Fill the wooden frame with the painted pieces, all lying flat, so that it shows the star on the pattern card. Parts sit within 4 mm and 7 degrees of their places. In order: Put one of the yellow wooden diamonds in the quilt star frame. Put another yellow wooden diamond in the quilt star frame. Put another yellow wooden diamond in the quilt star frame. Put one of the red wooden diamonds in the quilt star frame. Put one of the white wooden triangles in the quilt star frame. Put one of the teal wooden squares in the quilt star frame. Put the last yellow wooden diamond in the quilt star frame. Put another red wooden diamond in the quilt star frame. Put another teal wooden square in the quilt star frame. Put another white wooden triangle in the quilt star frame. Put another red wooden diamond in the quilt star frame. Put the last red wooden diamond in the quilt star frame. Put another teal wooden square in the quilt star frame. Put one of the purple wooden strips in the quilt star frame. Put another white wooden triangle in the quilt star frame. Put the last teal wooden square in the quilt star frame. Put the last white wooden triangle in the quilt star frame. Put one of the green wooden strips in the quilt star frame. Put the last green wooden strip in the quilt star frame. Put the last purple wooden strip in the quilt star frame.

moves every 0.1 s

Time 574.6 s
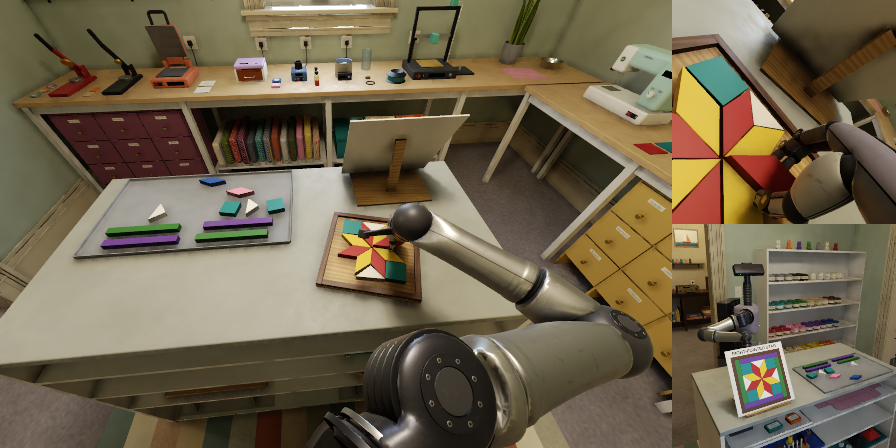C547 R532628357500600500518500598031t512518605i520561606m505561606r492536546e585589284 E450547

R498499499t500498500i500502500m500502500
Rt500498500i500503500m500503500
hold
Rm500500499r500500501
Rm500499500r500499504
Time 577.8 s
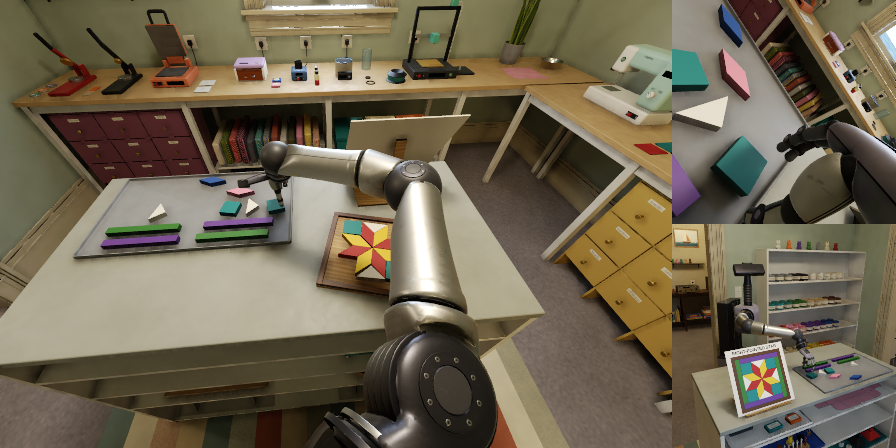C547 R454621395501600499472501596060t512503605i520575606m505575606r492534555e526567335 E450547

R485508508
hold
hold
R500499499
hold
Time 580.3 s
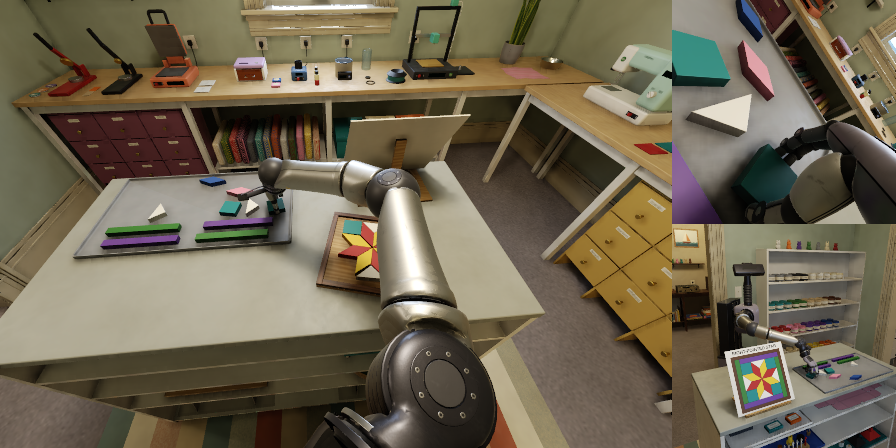C547 R450632397500600500469500595047t512507605i520565606m505566605r492534555e521571336 E450547

R500497498t501516499i499493499m500493499
R500488498t501514499m500494499
R503477498t501515498i499490498m500492498r500500498
R516472493500503500500r500500498
R534474488500505500500r500500498
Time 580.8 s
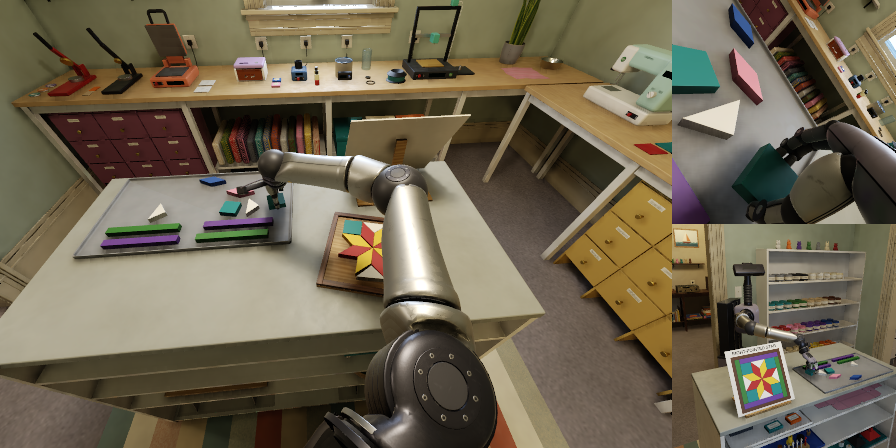C547 R453626396500600500471500596045t513508604i520564605m505565605r492534551e524569336 E450547

R554481481500509500500i499492499r500500498
R567488477500510500500
R573493474500511500500m500494499r500500498
R574497474499512499500
R574499474499512499500
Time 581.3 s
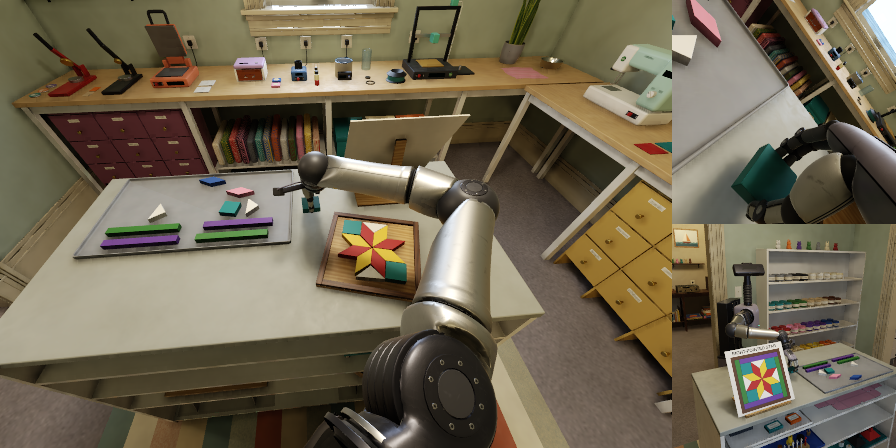C547 R478622388500600500484499599045t513508604i520565605m506565605r492534549e550571329 E450547

R574499474499512499500r500501499
R575499474500512500500e556523455
R575499474500512500500e551522450
R576500474500512499500e545522446
R574500474500511499500i500491499r500501499e538522444
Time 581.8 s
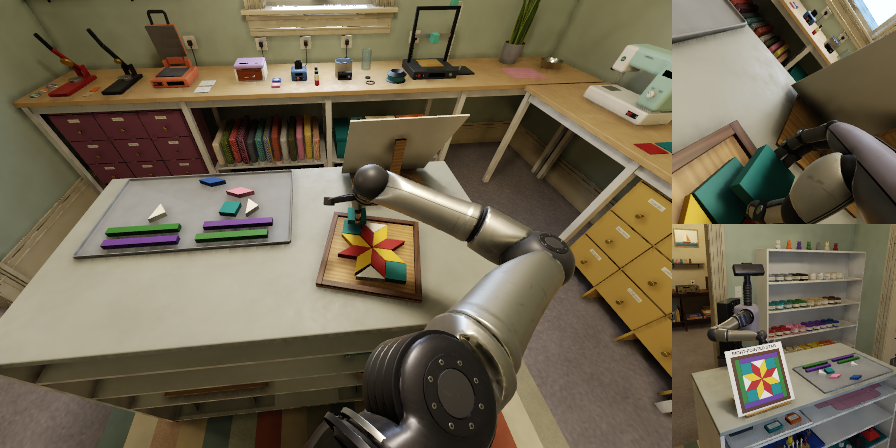C547 R514622376500600500503500600045t513508604i520565605m506565605r492535548e573581310 E450547

R569501476499511499500
R562503479499510499500
R549504483499508499500
R536505487500506499500
R520503492
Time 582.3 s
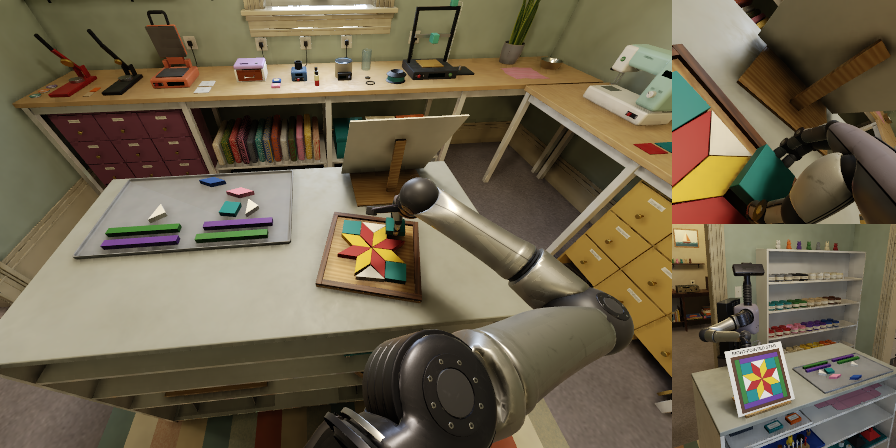C547 R537623369500600500516500599045t513508604i520565605m506565605r492536547e583588290 E450547

hold
hold
hold
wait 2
R499504502500502500500
R500508503500503500500
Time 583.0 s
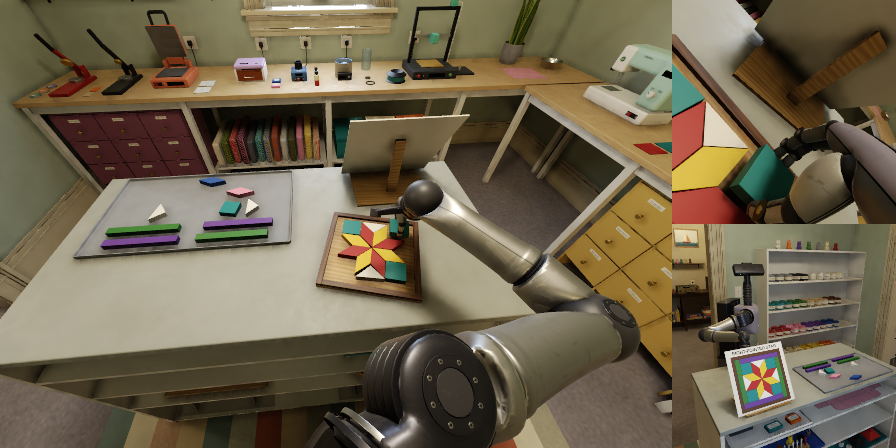C547 R538624368500600500516500599045t513508604i520565605m506565605r492536547e584588288 E450547

R500511503
R499511501
R498508498
R497504497
R496501496
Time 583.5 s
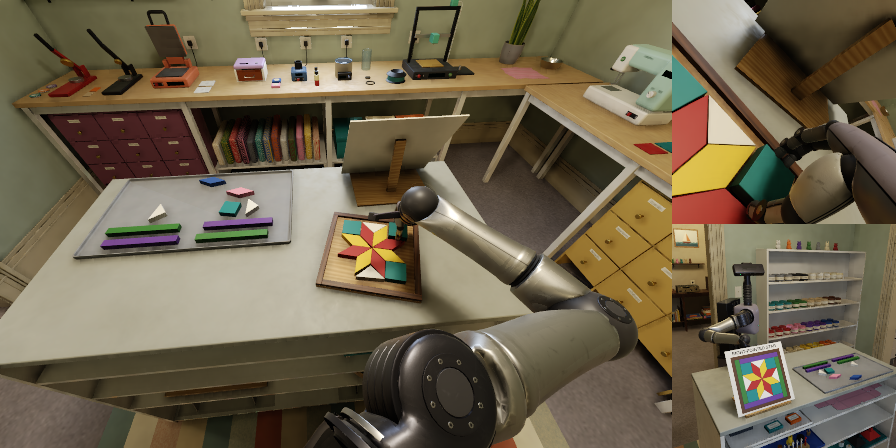C547 R538628369500600500519500598045t513508604i520565605m506565605r492536547e584588288 E450547

R496499496t501512499i499494499m499495499
R497499497t500504500i500498500m500498500
Rt500499500i500501500m500501500
Rt500498500i500502500m500502500
Rt500497500i500503500m500503500
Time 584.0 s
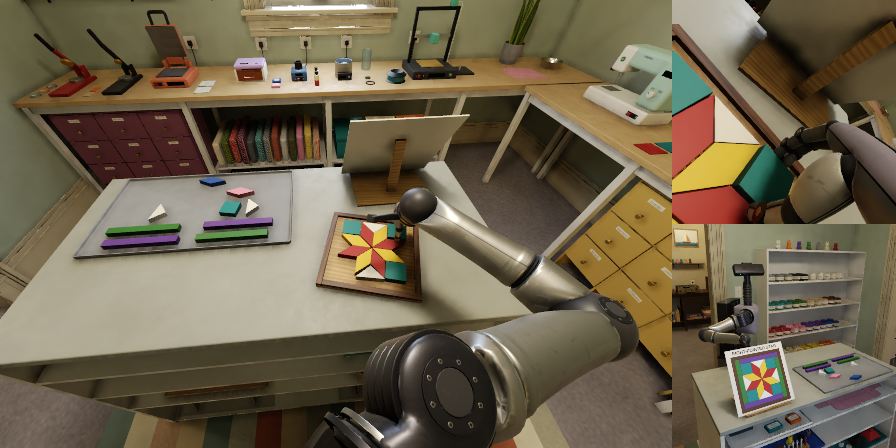C547 R537628368500600500519500598047t513506604i520566606m506566605r492536547e584588288 E450547

hold
Rt500499500i500504500m500503500r500499502
Rt500503500r500499504
Rr500499505
Rr500499505
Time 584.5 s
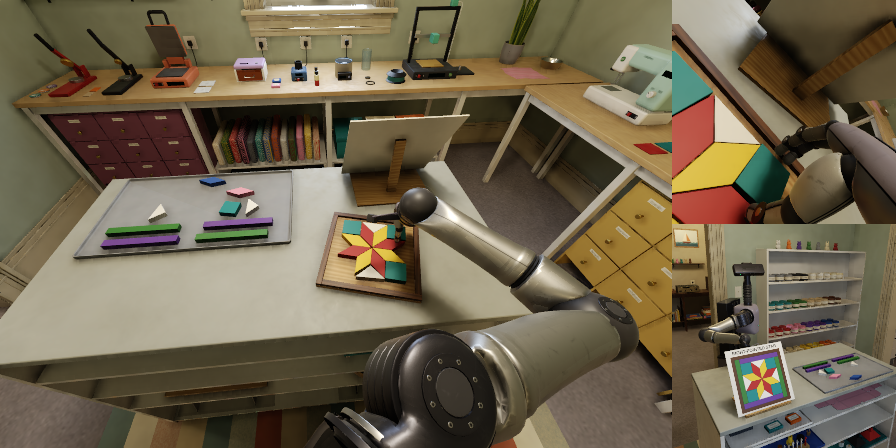C547 R537628368500600500519500598052t513506604i520571606m506570605r492534551e584588288 E450547

Rr500499504
Rr500500503
Rt500497500i500503500m500504500
R499497500
R498493500i500503500
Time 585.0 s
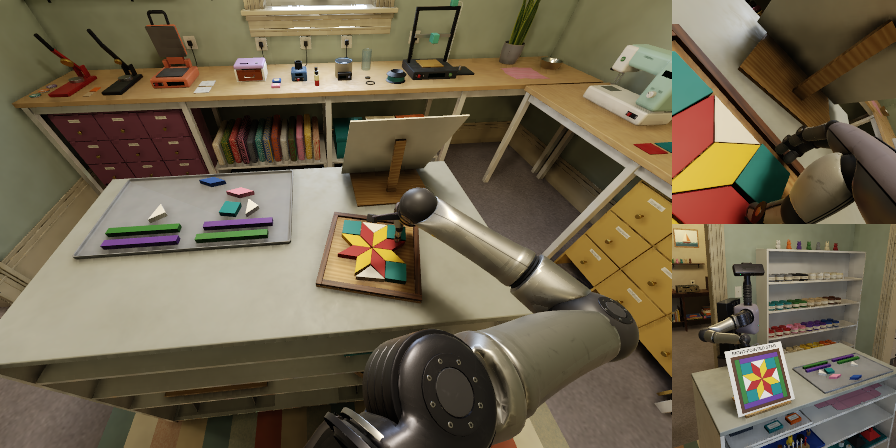C547 R537628368500600500519500598055t513505604i520573606m506573605r492534555e584588288 E450547

R492486500
R482481501500499500500
R465479503500497500500
R450481505500496500500t500505500i500497500m500496500
R436486507500495500500t500512500i500489500m500488500
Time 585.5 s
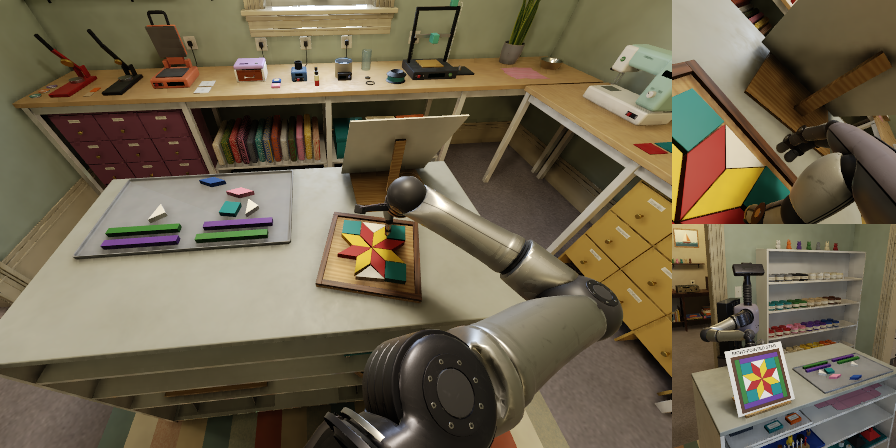C547 R528621369500600500516500599056t513505604i520574606m506573605r492534555e581586296 E450547

R427490507500495500500t500512500
R422495507500494500500t500502500i500500499m500499500
R420497507500494500500t500506499i499498499m499497499r500500499
R420499507500494500500t500499500i500499500m500499500r500500501
R421499507500494501500t500505499i500494500m500495499r500500499
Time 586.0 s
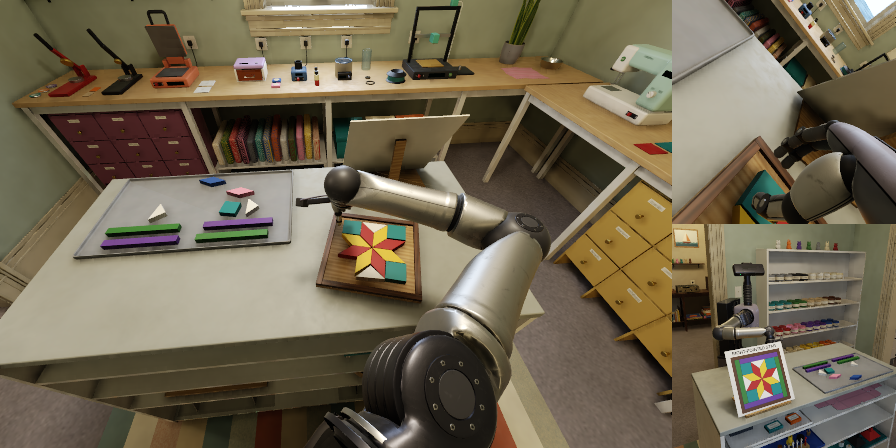C547 R496619372500600500508500600036t513516604i520565605m505564605r492534555e564577319 E450547

R421499507500494501500t501509499i500493500m500494499r500500498
R421499507500493500500t500501500i500499500m500499500r500499500
R420499507500493500500t500505500i500498500m500498500r499500500
R421500506501493500500t499496501i500501500m500502501r500500502
R421500506501494501500e430489514
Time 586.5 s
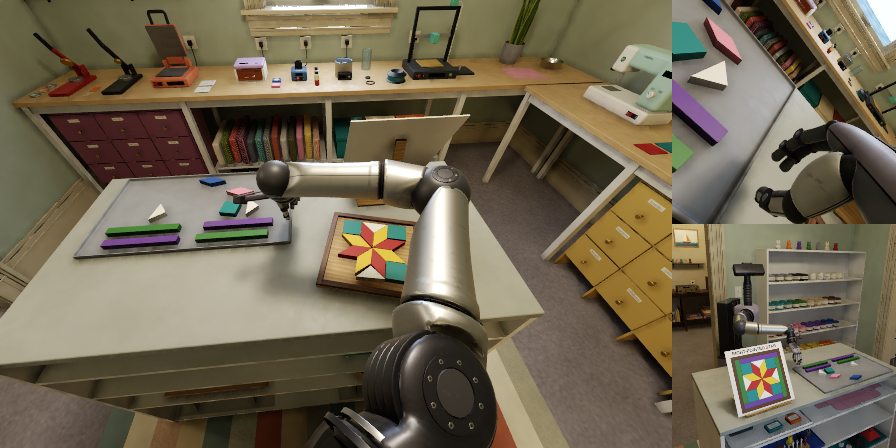C547 R465619375501600499500501600027t513521604i520561605m505560605r491534554e536567334 E450547

R422501506501494501500i500501500e429495508
R427503506500494501500t500498500e431501503
R435506505500495501500
R450509504500496501500
R465510502501497501500
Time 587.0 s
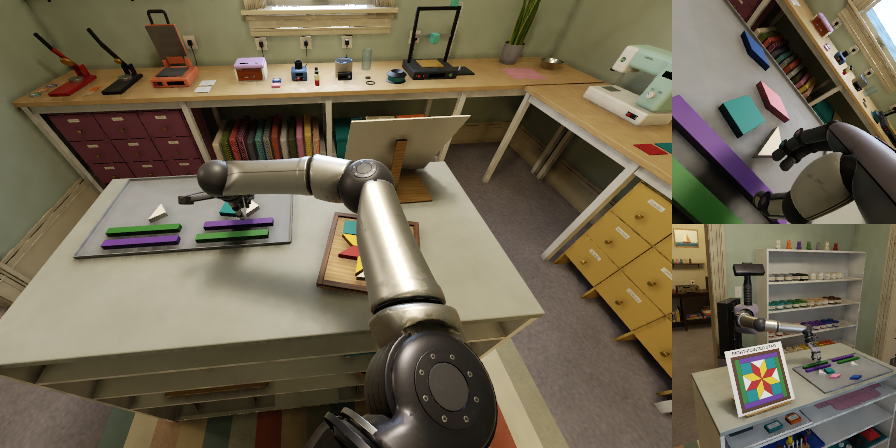C547 R432621378500600499491501600032t512517604i520561605m505561605r492534556e507566334 E450547

R481508501
R493504500501499500500
hold
hold
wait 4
R501498499
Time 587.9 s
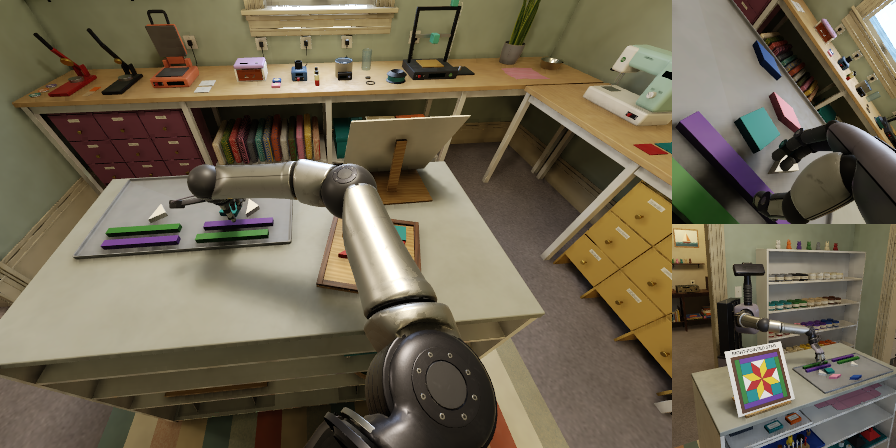C547 R427623378500600500489500599032t512517604i520561605m505561605r492534556e502568334 E450547

hold
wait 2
R500505499
R500511499
R501518499
R500520499t500503500i500497500m500497500
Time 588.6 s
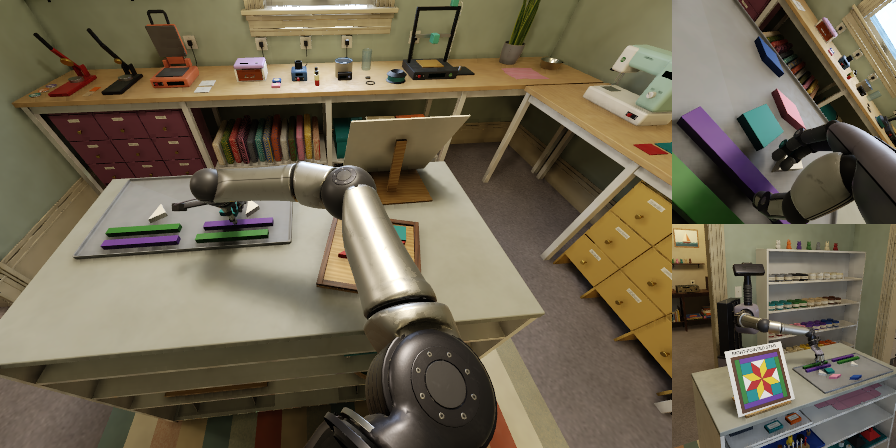C547 R427626378500600500489500599032t512517604i520561605m505561605r492534556e502569334 E450547

R500518498t500505499i500498500m500498499r500500499
R500514498t500503500i500497500m500497500r499500500
Rt500504500i500496500m500495500r499500500
Ri500496500r500500501
R500500499t500504500i500496500m500495500
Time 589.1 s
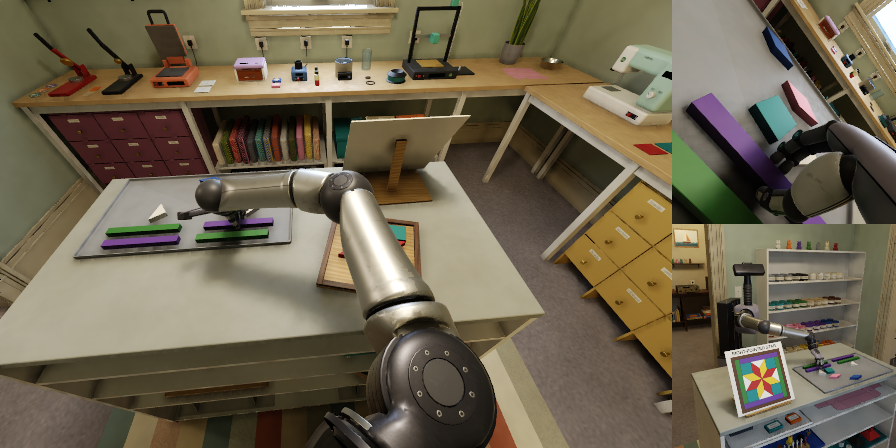C547 R427632378500600500489500599022t513522604i520557605m505556605r491534556e501571334 E450547

Rt500504500i500496500m500495500r501500500
Rt500499500i500496500m500497500
Rm500500499
Rt501506499i500499500m500497499r500500499
Rt501513497i499497499m500495498r500500497
Rt502517495i499495498m500493497
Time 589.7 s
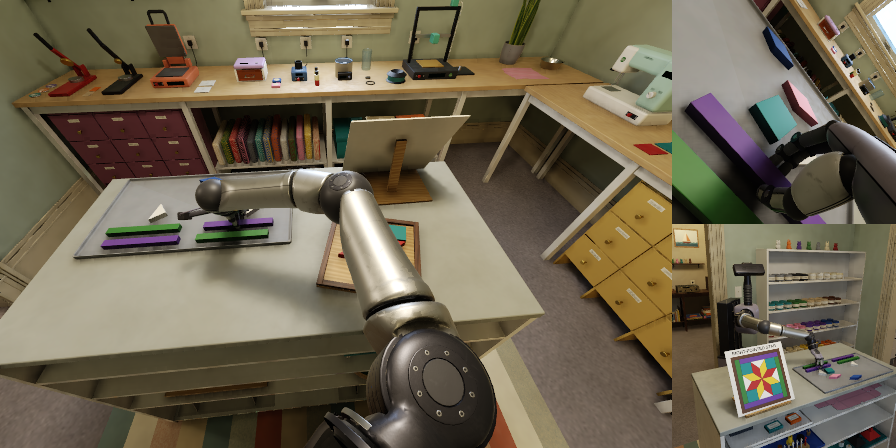C547 R427632378500600500489500599017t513523604i520553605m506553605r492534554e501571334 E450547

R500497499t501515496
R500487499i499493498m499492497r500500498
R504476499r500500498
R521471499500502500500r500500498
R542473499500504500500r500500498
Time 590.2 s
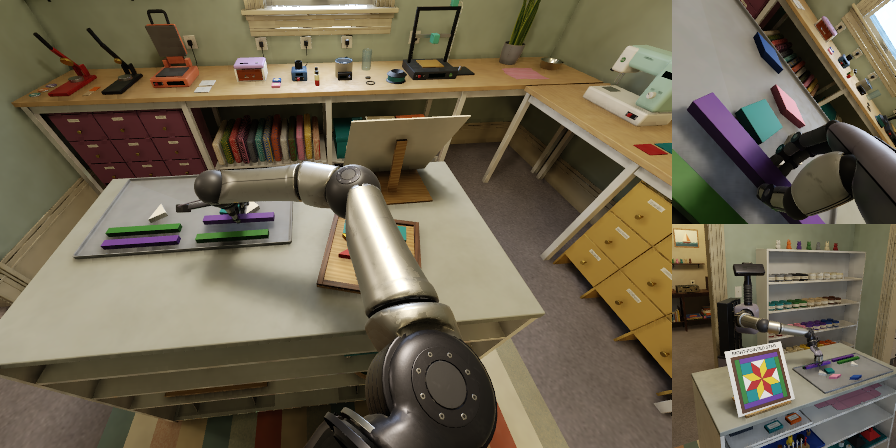C547 R431625378500600500490500600017t513524604i520553605m505553605r492534551e504568334 E450547

R564482500500505500500
R576489500500506500500r500500498e573500501
R581495499500506500500e577506495
R583497499500507500500e575512489
R583499499500507500500r499501498
